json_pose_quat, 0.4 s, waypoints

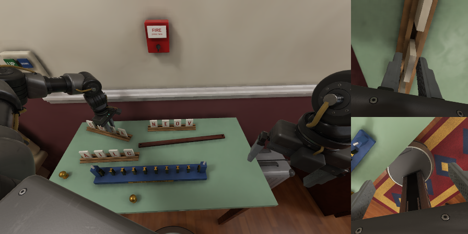R 362 -150 335, 0 0 -100, -18 -98 0, 110. L 488 542 59, 0 0 -100, -100 -5 0, 23. Head 20 45. Camera 144 29 654, 66 24 -71, 34 -94 0
{"right": {"position": [0.362, -0.150, 0.335], "rotation": [0.001, 0.996, -0.088, -0.001], "gripper": 0.110}, "left": {"position": [0.488, 0.542, 0.059], "rotation": [0.001, -0.724, 0.690, 0.002], "gripper": 0.023}, "head": [0.350, 0.785]}

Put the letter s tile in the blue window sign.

{"right": {"position": [0.363, -0.151, 0.334], "rotation": [0.000, 0.996, -0.084, 0.000]}, "left": {"position": [0.487, 0.541, 0.057], "rotation": [-0.001, -0.728, 0.686, 0.000], "gripper": 0.000}, "head": [0.345, 0.793]}
